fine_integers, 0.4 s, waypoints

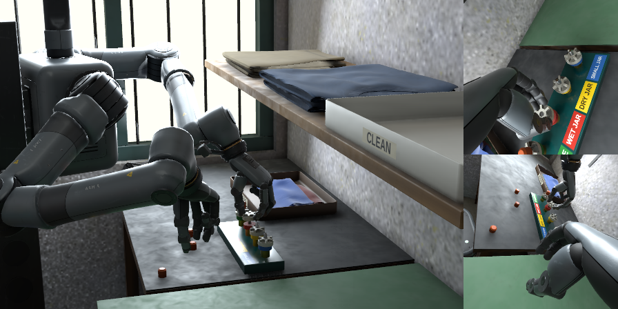R 137 -467 135, -1 -2 -100, 82 58 -2, 46, tips 16 16 124, 26 78 124, 6 78 124, -13 40 66. L 392 -265 81, -5 11 -99, -62 77 11, 21, tips 17 -27 123, 25 -65 124, 6 -65 124, -14 -42 56. Base. Camera -443 -1588 633, 49 83 -26, 86 -51 -1
13707,-46653,13546,14394,27858,-352,4567,1642,1567,12361,2639,7800,12420,560,7768,12421,-1310,4013,6630,39186,-26526,8059,10339,-29489,-1826,2069,1704,-2747,12340,2511,-6452,12420,560,-6479,12445,-1353,-4241,5617,0,0,0

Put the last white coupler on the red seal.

13739,-46678,13518,14394,27858,-350,4548,1641,1546,12360,2658,7870,12412,560,7840,12421,-1321,4043,6601,39185,-26553,7112,10337,-29488,-1824,577,1786,-3892,12051,2523,-5969,12302,560,-5753,12169,-1339,-4228,5649,0,0,2
